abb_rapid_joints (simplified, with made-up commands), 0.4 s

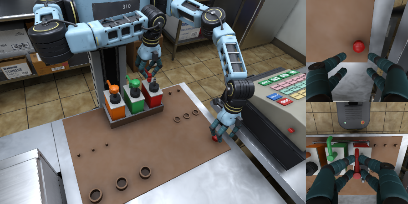R joints 99 12 -85 107 100 -94 6, 340 40 203, -1 0 -100, 1 100 0, 3, tips 18 -10 130, 19 10 130, -19 14 131, -19 -14 131. L joints 95 23 -117 49 -73 64 112, 660 232 74, 18 -1 -98, 2 100 -1, 43, tips 19 30 131, 19 -30 131, -19 -30 131, -19 30 131. Torso joints 690. Base. Camera 862 -257 703, -55 36 -75, 46 88 9
T_ROB_R: MoveAbsJ [98.5,11.9,-85.4,107.1,100.2,-93.6,6.3], v10, fine, tool0;
T_ROB_R: g_MoveTo 3.5;
T_ROB_R: Set_thumb [18.5,-10.0,129.9];
T_ROB_R: Set_index [18.6,9.7,129.6];
T_ROB_R: Set_middle [-18.6,13.9,131.0];
T_ROB_R: Set_ring [-18.6,-13.9,131.2];
T_ROB_L: MoveAbsJ [94.6,22.7,-117.3,48.6,-73.0,64.0,112.1], v10, fine, tool0;
T_ROB_L: g_MoveTo 43.0;
T_ROB_L: Set_thumb [18.7,29.6,131.1];
T_ROB_L: Set_index [18.6,-29.6,130.9];
T_ROB_L: Set_middle [-18.6,-30.2,130.7];
T_ROB_L: Set_ring [-18.6,29.6,131.2];
Set_torso [690.0];
Set_base [0.0,0.0,0.0];

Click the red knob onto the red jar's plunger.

T_ROB_R: g_MoveTo 0.0;
T_ROB_R: Set_thumb [18.5,-0.9,125.9];
T_ROB_R: Set_index [18.6,-5.8,121.7];
T_ROB_R: Set_middle [-18.6,-8.6,119.9];
T_ROB_R: Set_ring [-18.6,8.7,120.1];
T_ROB_L: MoveAbsJ [94.2,22.5,-117.5,48.1,-73.4,63.2,112.8], v10, fine, tool0;
T_ROB_L: g_MoveTo 43.4;
T_ROB_L: Set_thumb [18.6,29.4,131.1];
T_ROB_L: Set_index [18.6,-30.1,130.9];
T_ROB_L: Set_middle [-18.6,-30.3,130.6];
T_ROB_L: Set_ring [-18.6,29.9,131.2];
Set_base [0.0,-0.1,0.0];
